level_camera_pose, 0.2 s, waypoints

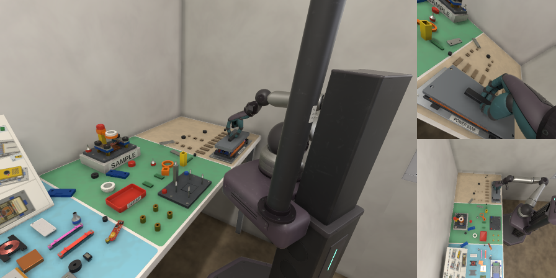R 153 409 988, -1 100 0, -88 0 47, 11, tips 14 34 124, 23 59 125, 5 59 125, -10 43 56, -22 42 51. Base. Camera 487, 3 41 91, 100 -6 0
R538602497499600500412500547011t500500500i500500500m500500500r500500500l500500500 B500500500

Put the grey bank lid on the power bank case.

R538605497499600500412499547000t502520493i498489496m500489495r500500501
